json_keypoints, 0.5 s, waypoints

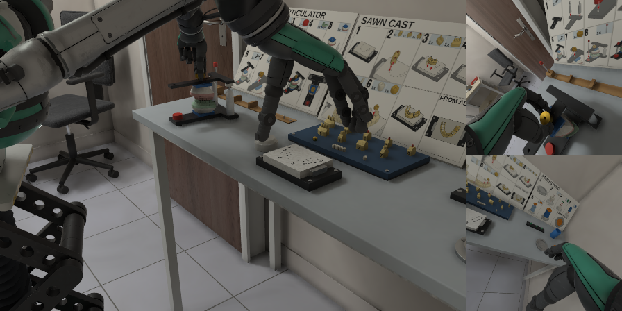R 497 -385 227, 1 0 -100, 100 0 1, 96, tips 15 -12 123, 21 106 124, 4 106 125, -13 107 122, -28 104 102. L 496 369 129, -1 -1 -100, -17 -99 2, 19, tips 16 -29 124, 24 -62 125, 6 -64 125, -10 -41 58, -21 -40 52. Base. Camera 276 -902 428, 21 89 -39, 97 -25 -5
{"right": {"points": [495.5, -384.8, 346.7, 438.5, -384.9, 226.2, 554.5, -385.4, 227.2], "thumb": [15.0, -12.0, 123.1], "index": [21.1, 105.7, 124.2], "middle": [4.0, 106.3, 125.3], "ring": [-12.5, 106.7, 121.6], "little": [-28.1, 104.4, 102.2]}, "left": {"points": [496.9, 370.9, 248.6, 492.7, 349.9, 128.9, 499.4, 388.3, 128.3], "thumb": [16.1, -29.1, 124.4], "index": [24.3, -61.8, 125.3], "middle": [6.0, -64.2, 125.0], "ring": [-9.9, -40.8, 58.0], "little": [-21.5, -40.5, 52.5]}, "base": [0.0, 0.0, 0.000]}

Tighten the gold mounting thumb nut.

{"right": {"points": [495.3, -384.5, 346.8, 438.3, -384.7, 226.3, 554.3, -385.2, 227.4], "thumb": [14.9, -12.0, 123.1]}, "left": {"points": [498.3, 367.0, 249.3, 485.4, 361.5, 129.5, 508.5, 368.2, 129.1], "thumb": [16.0, -43.9, 119.7], "index": [23.3, -55.5, 123.5], "middle": [6.0, -57.8, 122.6], "ring": [-9.9, -41.8, 56.0], "little": [-21.5, -41.5, 51.5]}, "base": [0.0, -0.1, 0.000]}
